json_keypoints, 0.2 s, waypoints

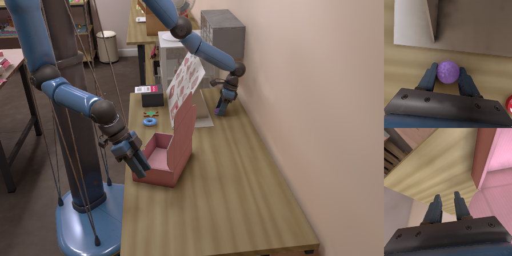R 546 -187 891, 46 20 -87, -39 92 0, 30. L 374 487 779, -26 -22 -94, -66 75 1, 48. Base. Camera 1249 -804 1569, -55 67 -50, 78 63 -1
{"right": {"points": [491.2, -210.5, 994.8, 556.0, -209.7, 890.8, 536.7, -164.1, 890.9]}, "left": {"points": [404.7, 512.9, 891.9, 351.3, 512.0, 779.2, 396.2, 461.4, 778.6]}, "base": [0.0, 0.0, 0.000]}

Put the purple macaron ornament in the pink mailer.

{"right": {"points": [491.6, -210.5, 994.9, 556.7, -209.8, 891.1, 537.6, -164.1, 891.3]}, "left": {"points": [458.5, 455.7, 909.3, 397.6, 458.1, 800.8, 437.6, 406.3, 797.0]}, "base": [0.3, -0.3, 0.000]}
